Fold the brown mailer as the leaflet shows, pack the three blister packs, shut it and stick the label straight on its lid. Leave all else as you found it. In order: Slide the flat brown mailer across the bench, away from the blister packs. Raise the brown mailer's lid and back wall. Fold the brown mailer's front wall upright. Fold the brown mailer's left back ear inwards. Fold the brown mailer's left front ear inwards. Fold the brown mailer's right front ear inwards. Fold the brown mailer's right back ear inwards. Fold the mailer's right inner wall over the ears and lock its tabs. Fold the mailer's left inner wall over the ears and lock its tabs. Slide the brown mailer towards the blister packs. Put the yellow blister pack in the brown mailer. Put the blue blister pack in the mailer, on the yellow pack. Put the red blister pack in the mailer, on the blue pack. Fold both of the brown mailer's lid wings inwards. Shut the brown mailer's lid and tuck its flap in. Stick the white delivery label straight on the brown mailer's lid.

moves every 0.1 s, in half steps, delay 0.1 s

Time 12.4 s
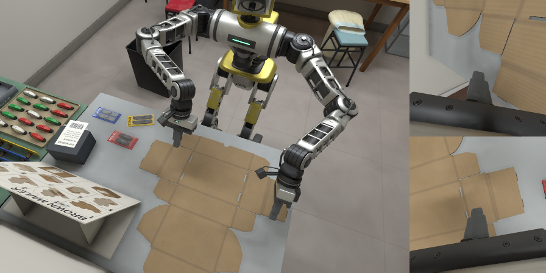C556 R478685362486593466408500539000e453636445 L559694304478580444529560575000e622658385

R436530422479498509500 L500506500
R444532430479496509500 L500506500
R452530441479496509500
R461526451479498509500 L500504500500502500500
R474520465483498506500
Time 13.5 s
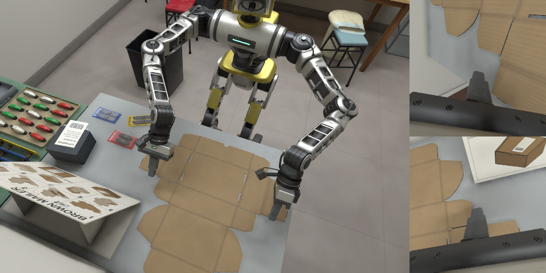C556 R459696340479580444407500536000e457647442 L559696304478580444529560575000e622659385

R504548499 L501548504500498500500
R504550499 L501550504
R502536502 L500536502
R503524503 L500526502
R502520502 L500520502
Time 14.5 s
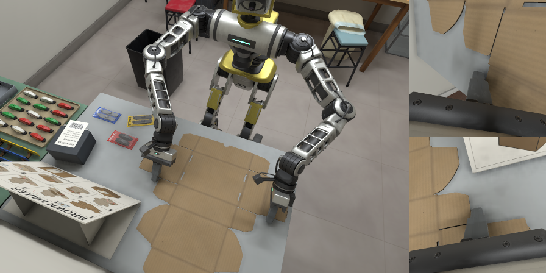C556 R460706341478579443407500536000e457652441 L559706304478579443528561574000e622663386

R523502509502496500500 L521502528502496500500
R534500515502492500500 L533502540502492500500
R540500516502490500500 L543502546504492499500
R544500515500490500500 L551502554502490500500
R550500514500488500500 L558502561502486500500
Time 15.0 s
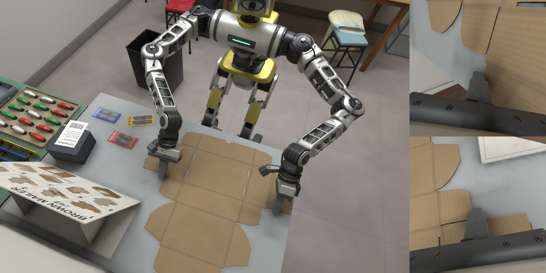C556 R467706343481580443405500530000e455651442 L567706313481580443524560576000e632663390

R552500513500484498500 L564502566502486500500
R552500513500484498500 L564504568502486498500
R552500515500486500500 L564504570502484498500
R555500517500486500500 L564504570502484500500
R557500516500484500500 L562504570502484500500
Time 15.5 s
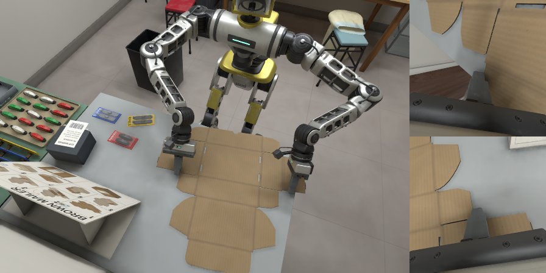C556 R482706347489580441401500517000e455650443 L585706331490579440514561578000e649659401

R557500516500484500500 L560504571502486500500
R556500514502484500500 L558502569502486500500
R554500515502486500500 L555502566502486500500
R546500513500488500500 L547504555502488500500
R537500510500490500500 L538504545502490500500
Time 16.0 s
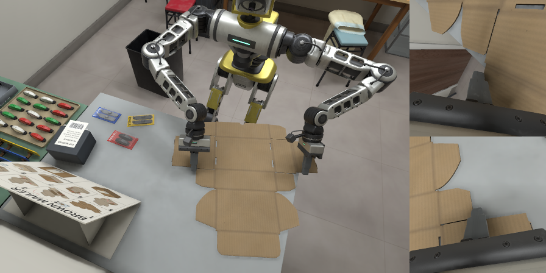C556 R497706351498580440400500503000e456650442 L601706349498579439503561579000e663650417

R528500506500494498500 L528504533502492500500
R517498504500496498500 L519500520
R505486497 L508490500
R497470495502500498500 L504480479503496503500
R501458522508510480500 L508476470517484529500
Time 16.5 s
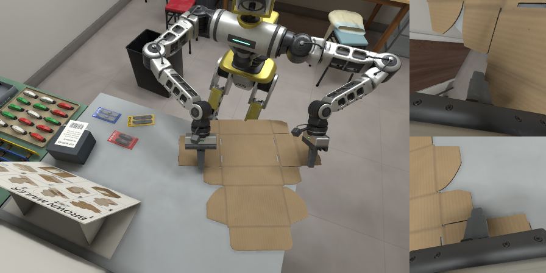C556 R502704352501580440400501498000e457649441 L606705354500580440499560580000e666644424

R510454557516522460500 L512476469529472559500
R517458580520526451500 L511472467532464573500e508496519
R522472589521526448500 L508474463535462574500
R523488597521526448500 L501482459535464574500
R525498603521526448500 L494492454535464574530
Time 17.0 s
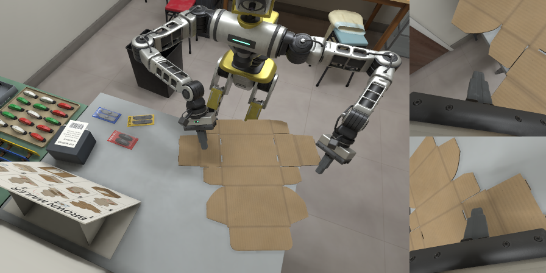C556 R507694370523583449410538521000e447647450 L609698345466586461450519584000e667644427

R527502605521526448500e447526565 L486502454534464572500
R527506605521526448540 L480510457534464572500
R527508605521526448540 L479516460535464574500
R527510605521526448540 L477518460535464574500
R529516604521526448526 L477518460534462572500
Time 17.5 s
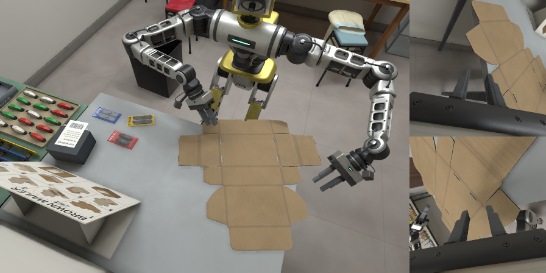C556 R514695399550574454445568549043e433655468 L604700333426559468435450558030e664649419

R532526598521526448500 L475518462534462572500
R533540575520526449500 L477518468535464574500
R531552550518524453500 L480518474535464574500
R527556531513516466500 L483518479535462574500
R520550518506508482500e510536518 L486514485531464569500
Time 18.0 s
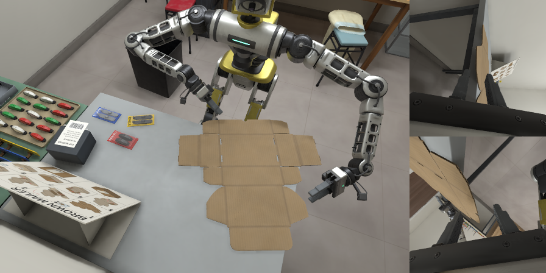C556 R523705419569553451494572569060e429670490 L598706324414515452475404514030e658658411

R512530510503504493500 L494508491520478543500
R505510503 L499502496
L500498500500498502500
hold
hold
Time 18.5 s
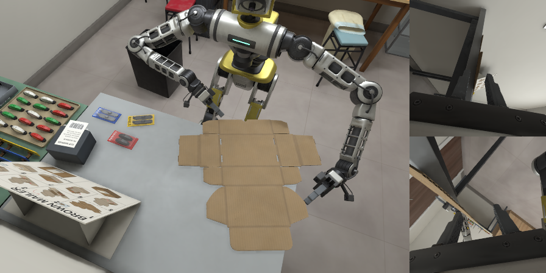C556 R525710421570551450499571570060e430676492 L597708323419500441500400500030e656663410

L478500482
R501500494 L456500467
R505498468 L449500462
R513496438 L453500465500500500470
R519492418 L473500477
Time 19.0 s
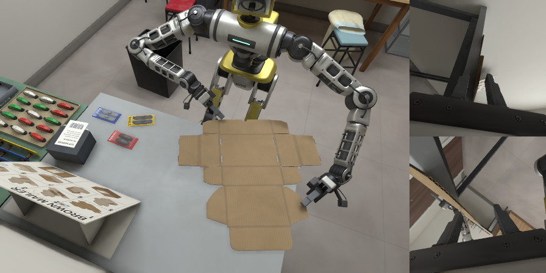C556 R526710416570551450499571570060e431676490 L588708316419500442500400500030e652667407

R518482414 L490500492
R512460442
R505444474500500500460
R500458492500500500460
R500486498500500500460
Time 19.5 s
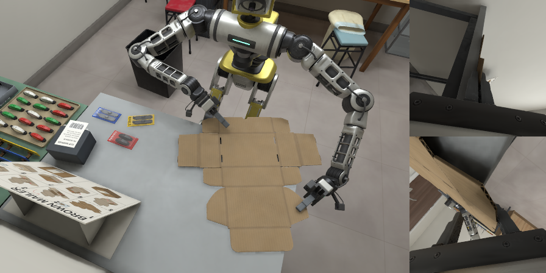C556 R529700401570551450499571571046e435673474 L586707314419500441500400500002e649669405

R500500498500500500469
hold
hold
L506500499500500498500
L506488499491500498500e502492498
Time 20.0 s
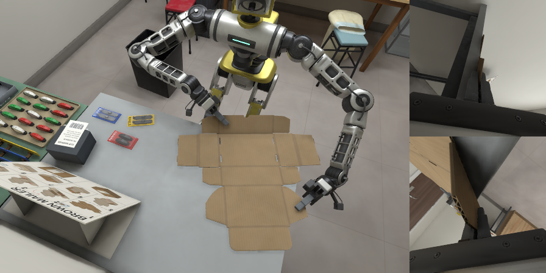C556 R529699400570550450499572570003e435673473 L585707315419500442500400500002e649669405

L506472501481500498500
L505456503471500500500
L503446505463500500500
L501434512455500500500
L501426522449500499500
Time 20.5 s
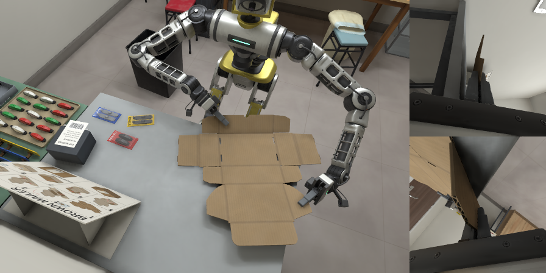C556 R529700400571550450499572570003e435673474 L585698316419487443499403524002e651668405

L502420536440500499500
L499416549434502498500
L495422562430502497500
L494432575430504497500
L494442585430504497500
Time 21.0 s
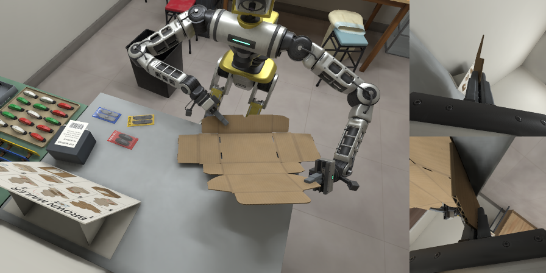C556 R529700401571551452498570571003e435672474 L586676328419457459497433574002e655666409

L494452593430504497524
L493466600430504497500
L494476606431504495500
L495490610433506494500
R500498498 L496504611439508491500
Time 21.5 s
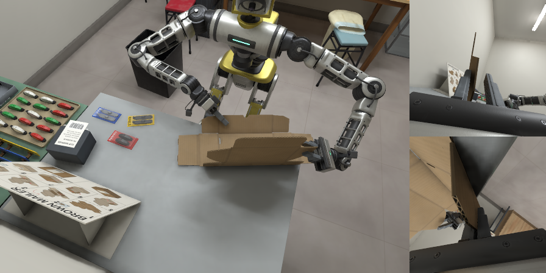C556 R529700401571551451498571571003e435672473 L585666355418444495498493600026e659661413

L496520605455512483500
L499530597470518476500
L500536584478516476500
L501538569483512477500
L500540555485508479500
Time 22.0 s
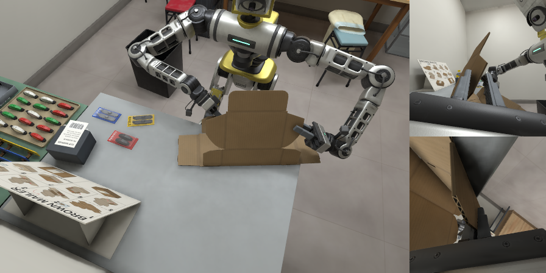C556 R529700400571551451498571571003e435672473 L585672382411461522512527596026e663652418

L500538545486504481500
L499536535488502484500
L500530527493502487500
L501518514496500493500
R500500500502504500500 L500502502500500498500
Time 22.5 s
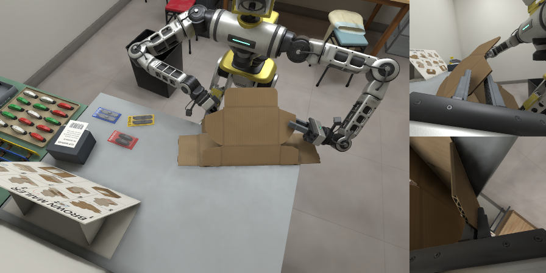C556 R529700400571551451498571570003e435672473 L585681392407477528520534592026e665646421

R500496502510508500500e499492494 L500482480506508507500
R503494505520514500500 L500464455514514515500
R506494509531518499500 L495452429519512522500
R509494512538520498500 L488446408522510526500e468570456
R509492512540520497500 L479450392530508526500e453572445
